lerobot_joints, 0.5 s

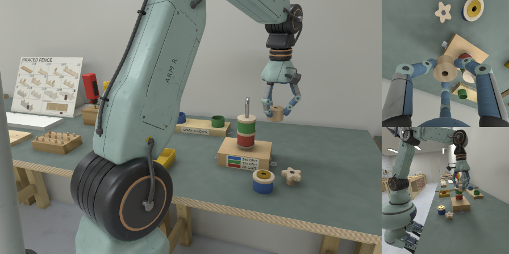R joints 24 17 85 5 68 -115, 463 -199 183, 0 0 -100, 0 100 0, 42, tips 0 -29 146, 24 14 146, -26 15 146. Torso joints 167. Base. Camera -312 -226 458, 86 33 -40, 34 -94 -5
{"j1.pos": 23.8, "j2.pos": 16.8, "j3.pos": 85.1, "j4.pos": 4.7, "j5.pos": 67.8, "j6.pos": -115.1, "grip.pos": 29, "thumb_x.pos": 0.0, "thumb_y.pos": -28.9, "thumb_z.pos": 146.4, "index_x.pos": 24.4, "index_y.pos": 13.8, "index_z.pos": 146.3, "middle_x.pos": -25.7, "middle_y.pos": 14.9, "middle_z.pos": 146.2, "t1.pos": 167.1, "forward.pos": 0.0, "left.pos": 0.0, "turn_left.pos": 0.0}

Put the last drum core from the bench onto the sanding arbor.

{"j1.pos": 17.2, "j2.pos": 9.6, "j3.pos": 79.9, "j4.pos": 3.4, "j5.pos": 80.0, "j6.pos": -107.5, "grip.pos": 19, "thumb_x.pos": 0.0, "thumb_y.pos": -16.8, "thumb_z.pos": 141.9, "index_x.pos": 9.2, "index_y.pos": 5.0, "index_z.pos": 139.2, "middle_x.pos": -9.9, "middle_y.pos": 5.4, "middle_z.pos": 139.1, "t1.pos": 167.1, "forward.pos": 0.0, "left.pos": 0.0, "turn_left.pos": 0.0}
